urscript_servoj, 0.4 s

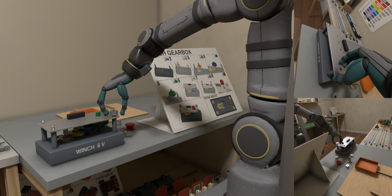R joints -1 -4 1 115 35 45 -62, 447 92 100, 0 0 -100, 72 69 0, 32, tips 12 17 105, 20 62 105, 6 62 105. Torso joints 387. Base. Camera -160 508 290, 73 -65 -20, -67 -75 -1
servoj([-0.0128, -0.0616, 0.0166, 2.0128, 0.6136, 0.7770, -1.0867])
rq_move(153)
set_thumb([0.012, 0.017, 0.105])
set_index([0.020, 0.062, 0.105])
set_middle([0.006, 0.062, 0.105])
set_torso([0.387])
set_base([0.000, 0.000, 0.0000])

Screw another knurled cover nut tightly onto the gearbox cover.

servoj([-0.0070, -0.0249, 0.0104, 1.8654, 0.5805, 0.9031, -1.0708])
rq_move(152)
set_thumb([0.012, 0.016, 0.105])
set_index([0.021, 0.062, 0.105])
